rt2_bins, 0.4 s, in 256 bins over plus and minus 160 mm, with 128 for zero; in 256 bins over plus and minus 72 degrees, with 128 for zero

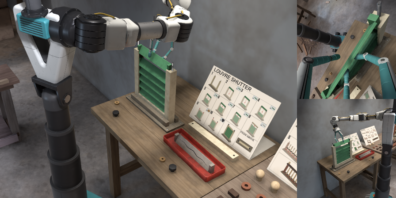R 564 -138 335, -49 22 -84, 78 -33 -54, 43, tips 0 -27 200, 24 15 199, -24 15 199. Base. Camera -870 -965 1206, 71 42 -56, 52 -86 0

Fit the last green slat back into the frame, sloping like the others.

0 119 132 126 127 126 127 93 128 110 128 153 142 126 113 138 128 128 128 128
